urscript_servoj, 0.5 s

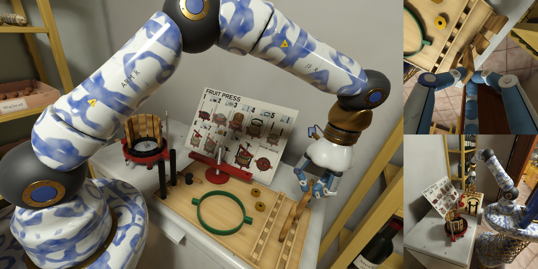R joints 23 43 -35 77 25 67 26, 455 -378 177, 0 0 -100, 7 -100 0, 6, tips 0 -16 147, 6 6 143, -7 6 143. Torso joints 586. Base. Camera 9 -330 514, 72 48 -50, 58 -81 5
servoj([0.3964, 0.7519, -0.6086, 1.3446, 0.4394, 1.1779, 0.4569])
rq_move(244)
set_thumb([0.000, -0.016, 0.147])
set_index([0.006, 0.006, 0.143])
set_middle([-0.007, 0.006, 0.143])
set_torso([0.586])
set_base([0.000, 0.000, 0.0000])

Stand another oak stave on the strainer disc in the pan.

servoj([0.2531, 0.4542, -0.4794, 1.6350, 0.2360, 1.1009, -0.0638])
rq_move(255)
set_thumb([0.000, -0.001, 0.139])
set_index([-0.004, -0.002, 0.136])
set_middle([0.003, -0.002, 0.136])
set_base([0.000, 0.000, 0.0001])
